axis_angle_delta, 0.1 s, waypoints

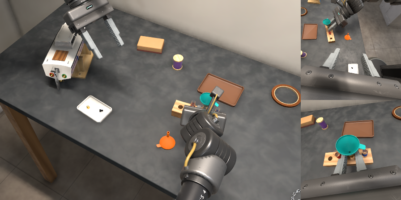R 711 -324 54, 72 30 -63, 38 -92 0, 22. L 599 -80 244, -12 -70 -71, -98 17 0, 59. Camera 176 -530 799, 50 37 -78, 60 -80 0

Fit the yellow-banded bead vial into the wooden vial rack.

right position: -2.4 -1.1 2.1
left position: -0.1 -0.1 0.0; rotation: -0.79 -0.62 -0.01 0.5
